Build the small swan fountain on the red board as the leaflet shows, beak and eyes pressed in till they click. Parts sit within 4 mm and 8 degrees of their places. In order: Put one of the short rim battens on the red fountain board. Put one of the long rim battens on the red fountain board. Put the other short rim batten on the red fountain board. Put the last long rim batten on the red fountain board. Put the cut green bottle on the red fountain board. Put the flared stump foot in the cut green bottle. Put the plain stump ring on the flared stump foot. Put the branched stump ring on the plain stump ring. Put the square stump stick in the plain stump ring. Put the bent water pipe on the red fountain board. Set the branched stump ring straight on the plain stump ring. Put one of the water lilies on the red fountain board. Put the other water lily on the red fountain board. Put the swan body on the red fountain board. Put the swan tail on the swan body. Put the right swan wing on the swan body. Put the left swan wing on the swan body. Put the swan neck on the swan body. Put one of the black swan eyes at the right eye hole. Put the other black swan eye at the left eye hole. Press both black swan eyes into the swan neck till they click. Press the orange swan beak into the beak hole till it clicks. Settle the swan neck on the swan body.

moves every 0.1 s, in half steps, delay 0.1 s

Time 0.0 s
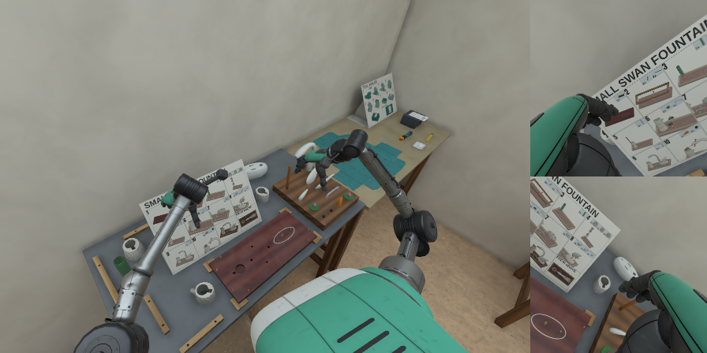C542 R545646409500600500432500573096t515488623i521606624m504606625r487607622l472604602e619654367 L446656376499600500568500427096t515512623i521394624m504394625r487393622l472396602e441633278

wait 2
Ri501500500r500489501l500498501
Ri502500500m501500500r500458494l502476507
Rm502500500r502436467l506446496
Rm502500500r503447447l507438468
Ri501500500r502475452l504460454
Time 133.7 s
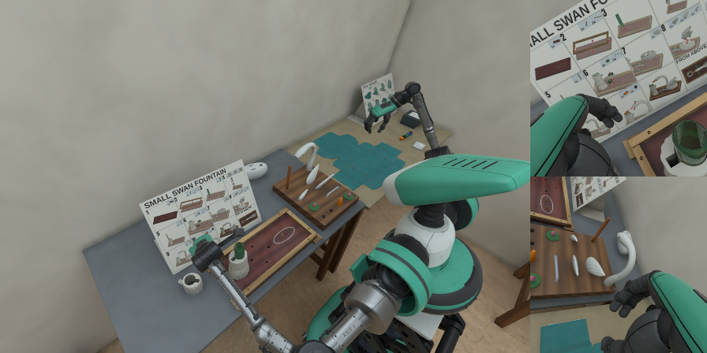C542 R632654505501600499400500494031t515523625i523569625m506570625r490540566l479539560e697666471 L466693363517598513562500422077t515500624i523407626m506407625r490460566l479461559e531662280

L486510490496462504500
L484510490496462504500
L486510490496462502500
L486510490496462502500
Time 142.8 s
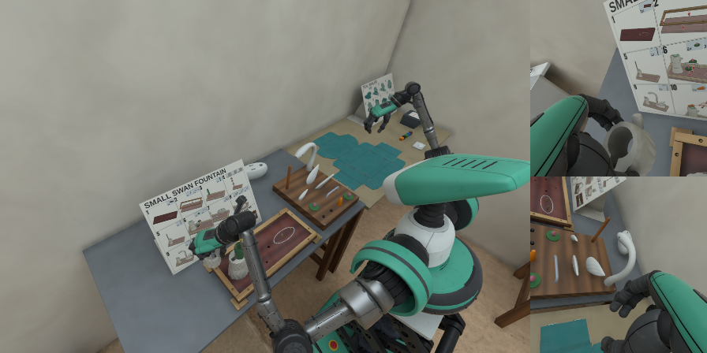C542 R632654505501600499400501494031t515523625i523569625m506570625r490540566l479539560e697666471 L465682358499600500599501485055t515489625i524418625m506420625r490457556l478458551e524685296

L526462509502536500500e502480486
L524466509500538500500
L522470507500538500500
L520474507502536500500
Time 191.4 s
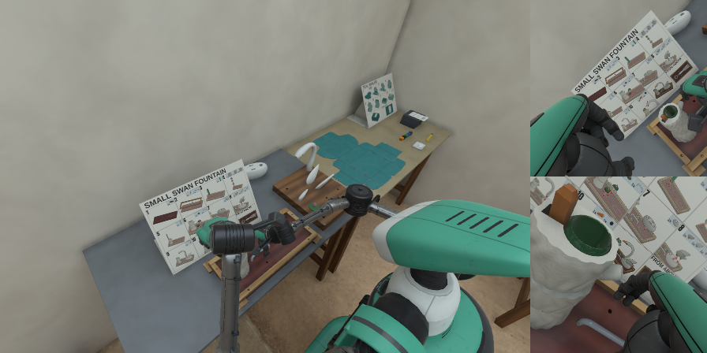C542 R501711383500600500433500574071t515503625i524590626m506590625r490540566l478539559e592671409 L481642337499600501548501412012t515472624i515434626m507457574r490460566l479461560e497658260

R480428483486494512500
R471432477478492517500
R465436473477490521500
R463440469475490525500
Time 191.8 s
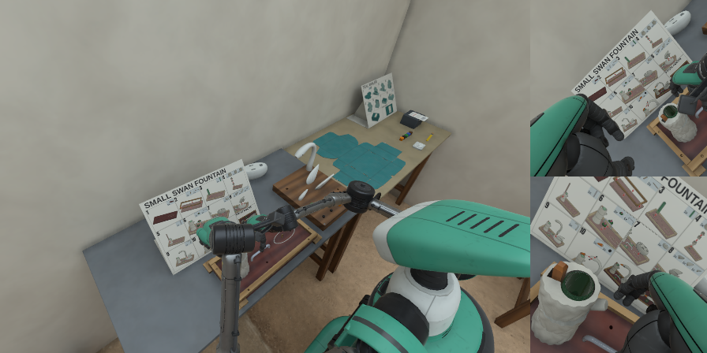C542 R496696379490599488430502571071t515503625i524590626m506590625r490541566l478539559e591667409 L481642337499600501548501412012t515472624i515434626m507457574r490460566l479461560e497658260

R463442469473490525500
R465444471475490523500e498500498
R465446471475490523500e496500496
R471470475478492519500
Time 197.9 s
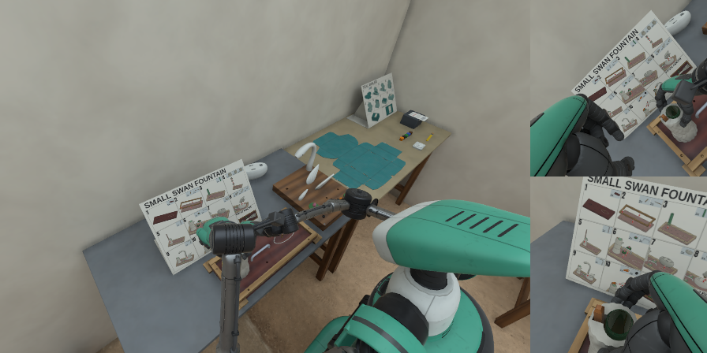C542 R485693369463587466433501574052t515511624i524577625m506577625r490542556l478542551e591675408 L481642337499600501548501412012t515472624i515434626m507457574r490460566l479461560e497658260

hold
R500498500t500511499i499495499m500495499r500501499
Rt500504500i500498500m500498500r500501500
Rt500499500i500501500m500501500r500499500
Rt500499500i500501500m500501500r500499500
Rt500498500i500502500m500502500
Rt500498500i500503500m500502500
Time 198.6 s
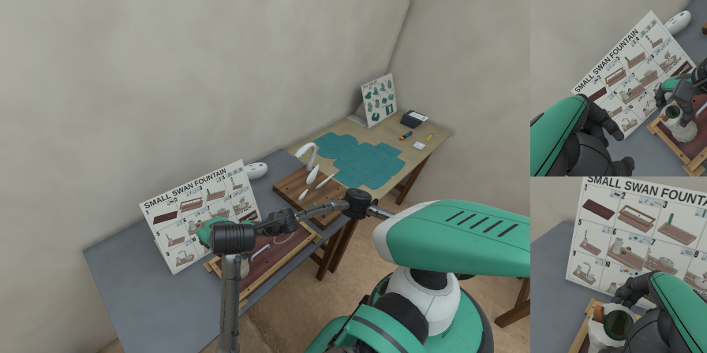C542 R485693369463587466433501574055t515508624i524578625m506579625r490541556l478542551e591675408 L481642337499600501548501412012t515472624i515434626m507457574r490460566l479461560e497658260

Rt500495500i500507500m500507500r500500501l500499501
Rt500495500i500509500m500508500r500499504l500500503
Rt500498500i499507500m500507500l500499504
Rr500499507
Rl501497504
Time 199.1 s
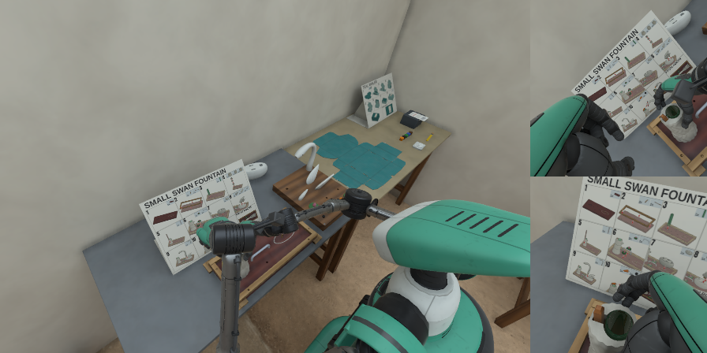C542 R485693369463587466433501574068t515504624i524587626m507587625r490541559l478541554e591675408 L481642337499600501548501412012t515472624i515434626m507457574r490460566l479461560e497658260

Rr500500504l501498503
R500498500r500500502l501499503
Rr500500502
R500494500l500500502
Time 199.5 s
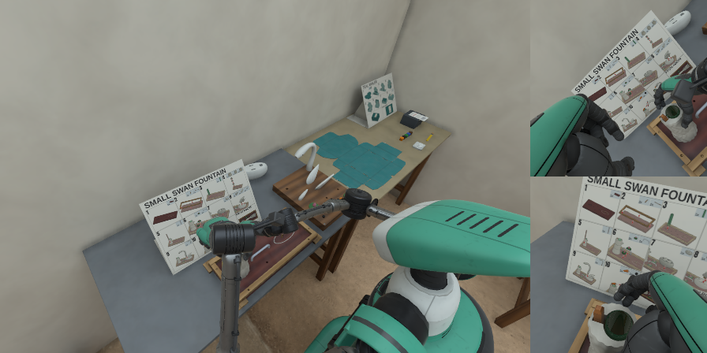C542 R485692369463587466433501574068t515505624i524588625m507588625r490540565l479539558e591675408 L481642337499600501548501412012t515472624i515434626m507457574r490460566l479461560e497658260

R502472500l500500501
R504448502
R510438508502498498500
R516440516504496498500
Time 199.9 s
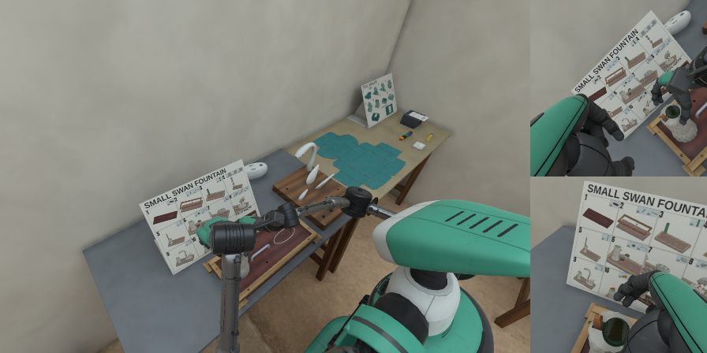C542 R485685369463587466433501574068t515505624i524588625m507588625r490540566l478539559e591672408 L481642337499600501548501412012t515472624i515434626m507457574r490460566l479461560e497658260

R514464514
hold
hold
hold
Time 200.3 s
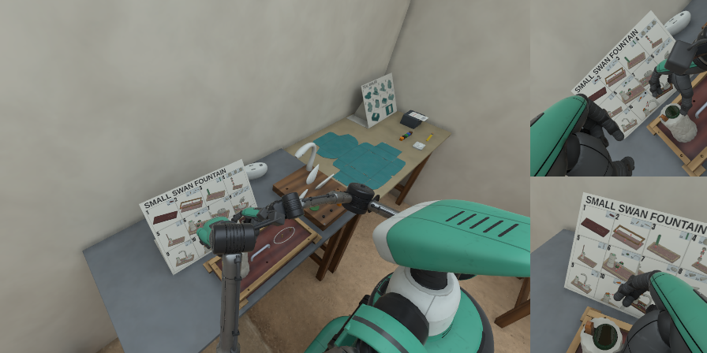C542 R488679371464587467432500573068t515505624i524588625m507588625r490540566l478539559e591669409 L481642337499600501548501412012t515472624i515434626m507457574r490460566l479461560e497658260

hold
R533506531506494498500t500503500i500498500m500497500e531500531
R566514562510488494500t500509500i500492500m500492500e560508558
R580520576512486492500t500512500i500488500m500488500e574514562
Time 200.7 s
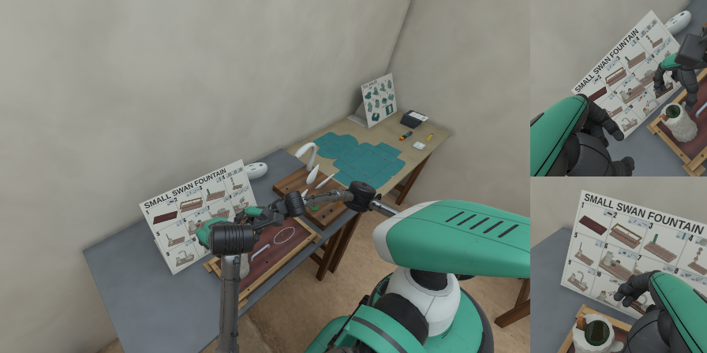C542 R492680376466589469430499571066t515506624i524587625m507587625r490540566l478539559e594669412 L481642336500600501548501412012t515472624i515434626m507457574r490460566l479461560e497658260

R578524574512486490500t500512500i500488500m500488500
R576520572512484492500t500511500i500489500m500489500
R578522572512484492500t500508500i500495500m500495500
R578522574514486490500t500502500i500496500m500496500
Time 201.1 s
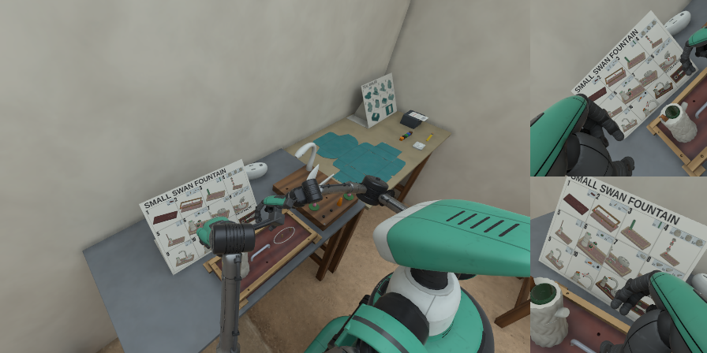C542 R509685392475593473422497563038t515520624i524573626m507573626r490540566l478539559e610672424 L481642337500600501548501412012t515472624i515434626m507457574r490460566l479461560e497657260

R578522574514486490500t500499500i500499500m500499500e585502534
R578522572512484490500t500502499i500496499m500497499r500500499e587500528
R576522572512484492500t500502500i500499500m500499500r500501500e587504520
R576522572512486492500t500503500i500498500m500498500e586502514
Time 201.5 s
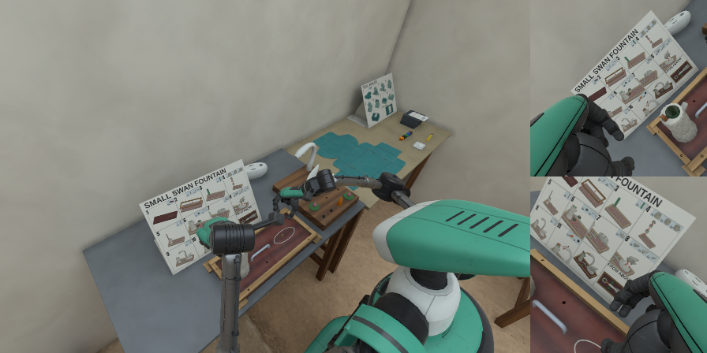C542 R526690408484597480416497554032t515522624i524569625m506570625r490540566l478539559e629674431 L481642337500600501548501412012t515472624i515434626m507457574r490460566l479461560e497658260

R576522572512486492500t500501500i500501500m500501500r500500501
R576522570512486490500i500501500
R576522570514486490500
R576522572514486492500r500500499
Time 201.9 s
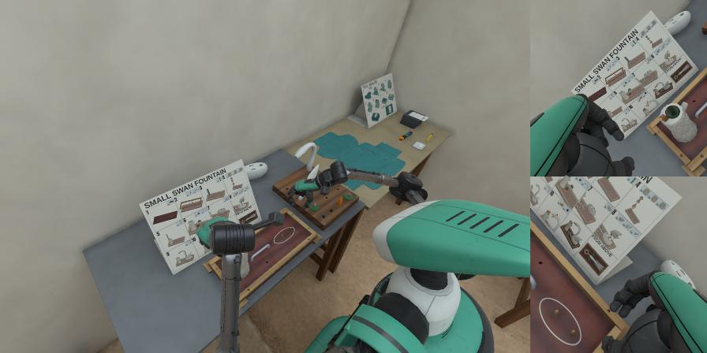C542 R543695424492599488410498544031t515524624i524570625m506570625r490540567l478539559e648674433 L481642337500600501548501412012t515472624i515434626m507457574r490460566l479461560e497658260

R576522572512486492500
R574524570512486492500
R568528564512486492500
R545540543
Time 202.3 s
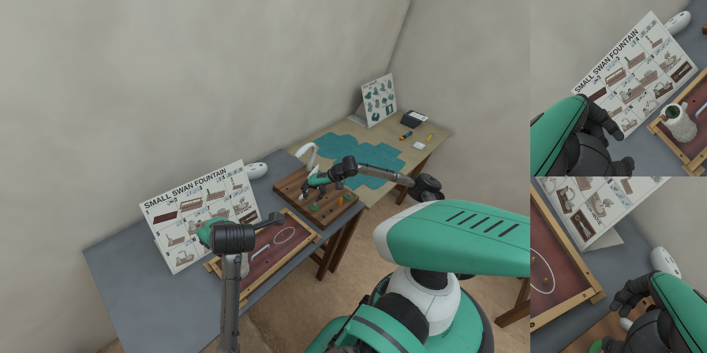C542 R560700440498600498406499534031t515524624i524570625m506570625r490540566l478539559e665674431 L481642337500600501548501412012t515472624i515434626m507457574r490460566l479461560e497658260

R521548519502496498500e526498491
R506536506
hold
hold
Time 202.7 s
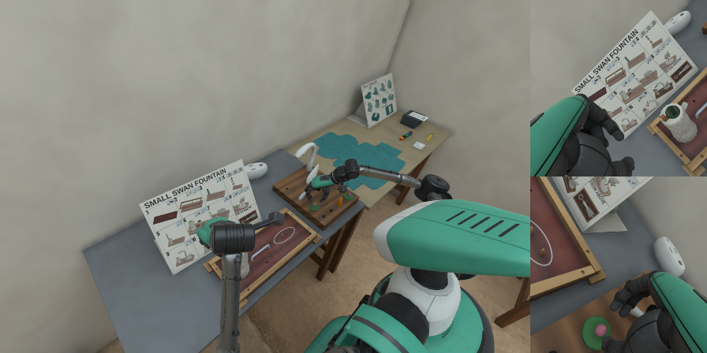C542 R565708444500600499405500531031t515524624i524570625m506570625r490540566l478539559e671673429 L481642337499600501548501412012t515472624i515434626m507457574r490460566l479461560e497657260

hold
R502516498502502500500
R502532496
R502538498
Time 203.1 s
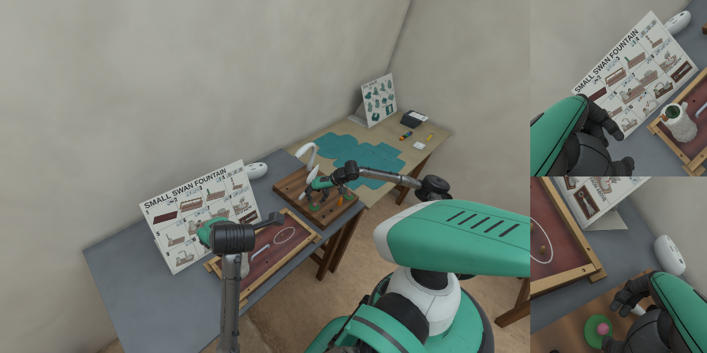C542 R565711444500600500405500532031t515524624i524570625m506570625r490540566l478539559e672673429 L481642337499600501548501412012t515472624i515434626m507457574r490460566l479461560e497657260

R500534500
R500522498
R500508498
hold
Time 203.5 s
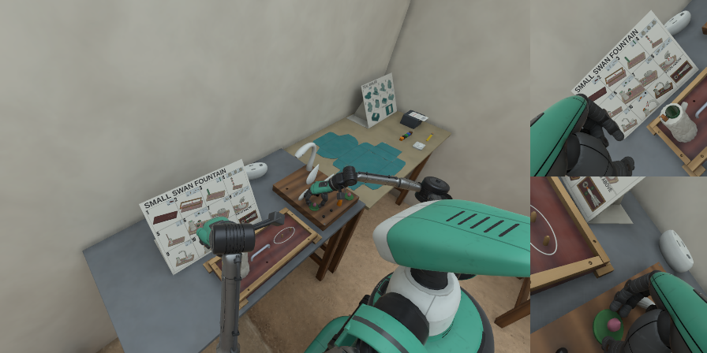C542 R565717444500600500405500532031t515524624i524570625m506570625r490540566l478539559e672675428 L481642337499600501548501412012t515472624i515434626m507457574r490460566l479461560e497658260

hold
Rt500504500i500495500m500496500
hold
Ri500495500m500496500
Rt500503500i500495500m500495500
Rt500503500i500495500
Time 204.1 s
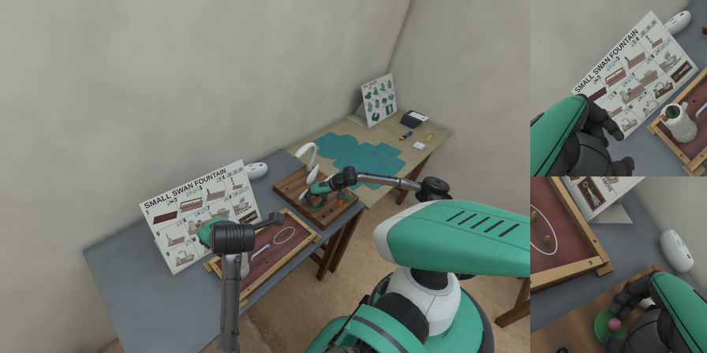C542 R565717444500600500405500532024t515527624i524565625m506567625r490540566l478539559e672675428 L481642337499600501548501412012t515472624i515434626m507457574r490460566l479461560e497658260

Ri500495500m500495500
Rt500503500i500495500m500495500
Rt500503500i500495500m500495500
Rt500503500i500495500m500495500
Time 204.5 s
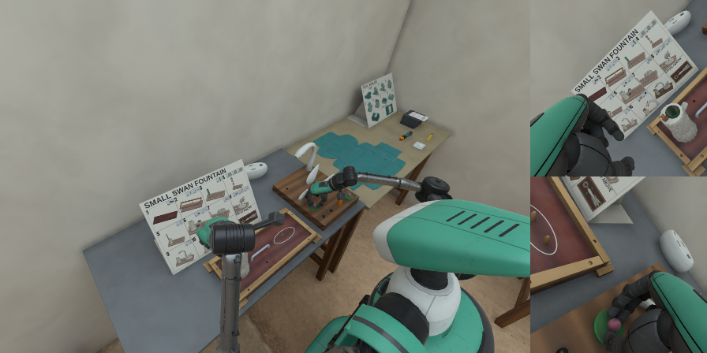C542 R565717444500600500405500532015t515530624i524560625m506561625r490540566l478539559e672675428 L481642337499600501548501412012t515472624i515434626m507457574r490460566l479461560e497658260

Rt500504500i500494500m500499500
Rt500501500m500501500
Rt500504499i499498499m500497499
Rt501508498i499497498m499494498r500500497l501501498
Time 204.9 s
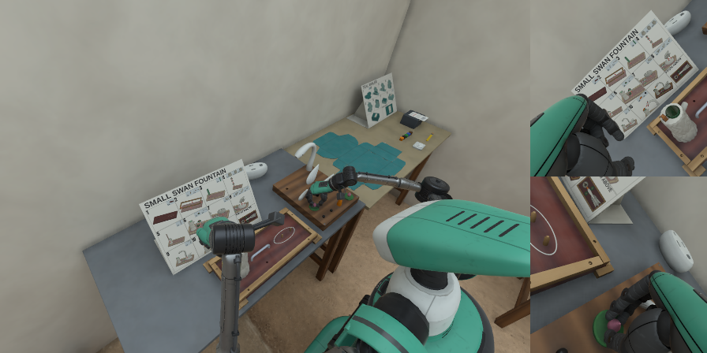C542 R565717444500600500405500532010t515532624i524555626m507559626r490540566l478539559e672675428 L481642337499600501548501412012t515472624i515434626m507457574r490460566l479461560e497657260

hold
R502498500t501509498i499495498m500494498r500500497l501501497
R502496500r500500497
R500484500l500500498
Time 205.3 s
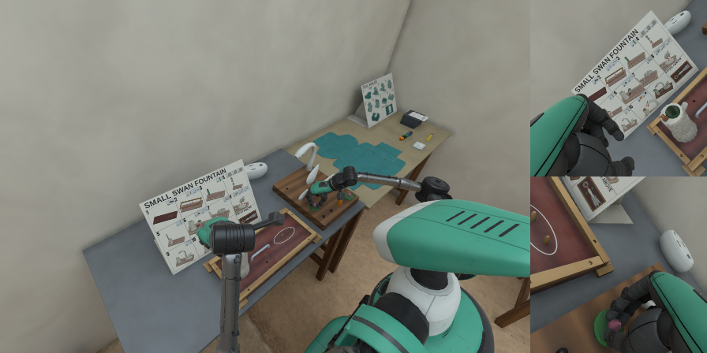C542 R565717444500600500405500532008t515533624i524555625m506558625r490540563l479540557e672675428 L481642337499600501548501412012t515472624i515434626m507457574r490460566l479461560e497658260

R498464498r500500497l500500498
R484454488r500500497l500500498
R461460471
R441474456r500501497l500501498
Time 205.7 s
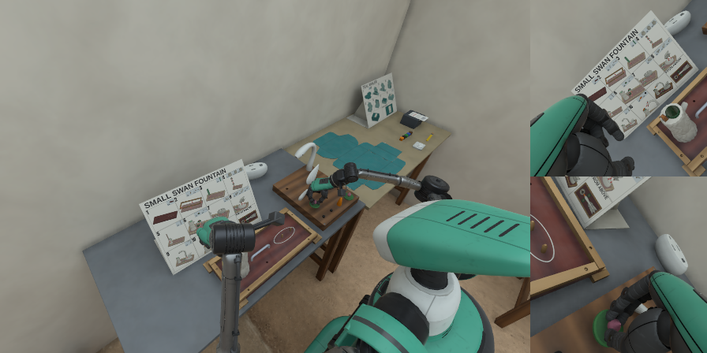C542 R564711443500600500405500532008t515533624i524555625m507558626r490540560l479540555e671674429 L481642337499600501548501412012t515472624i515434626m507457574r490460566l479461560e497657260

R429490446
R420500442e416512514
R418504440r500501499l500501498e412510508
R420504440e412510502
